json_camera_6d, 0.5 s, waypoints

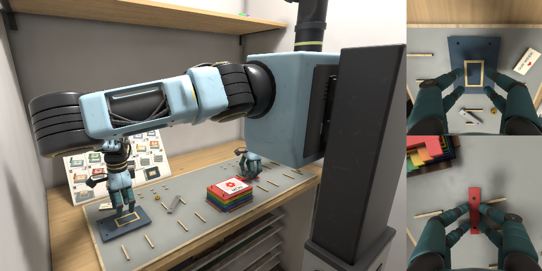R 211 177 1010, -6 96 27, -41 -27 87, 15, tips 19 -16 131, 19 15 130, -19 15 130, -19 -15 130. L -262 232 719, 1 96 29, -58 -23 78, 36, tips 18 26 131, 19 -26 131, -19 -26 131, -19 26 131. Base. Camera 501, -1 -96 -29
{"right": {"position": [0.211, 0.177, 1.010], "rotation": [-0.911, 0.055, -0.410, -0.409, -0.267, 0.873], "gripper": 0.015, "thumb": [0.019, -0.016, 0.131], "index": [0.019, 0.015, 0.130], "middle": [-0.019, 0.015, 0.130], "ring": [-0.019, -0.015, 0.130]}, "left": {"position": [-0.262, 0.232, 0.719], "rotation": [-0.816, 0.177, -0.551, -0.578, -0.233, 0.782], "gripper": 0.036, "thumb": [0.018, 0.026, 0.131], "index": [0.019, -0.026, 0.131], "middle": [-0.019, -0.026, 0.131], "ring": [-0.019, 0.026, 0.131]}, "base": [0.000, 0.000, 0.000]}

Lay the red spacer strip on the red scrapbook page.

{"right": {"position": [0.211, 0.184, 1.012], "rotation": [-0.909, 0.038, -0.414, -0.409, -0.272, 0.871], "gripper": 0.019, "thumb": [0.019, -0.018, 0.131], "index": [0.019, 0.018, 0.131], "middle": [-0.019, 0.018, 0.131], "ring": [-0.019, -0.018, 0.131]}, "left": {"position": [-0.262, 0.231, 0.719], "rotation": [-0.816, 0.177, -0.550, -0.578, -0.233, 0.782], "gripper": 0.036, "thumb": [0.018, 0.026, 0.131], "index": [0.019, -0.026, 0.131], "middle": [-0.019, -0.026, 0.131], "ring": [-0.019, 0.026, 0.131]}, "base": [0.000, 0.000, 0.000]}
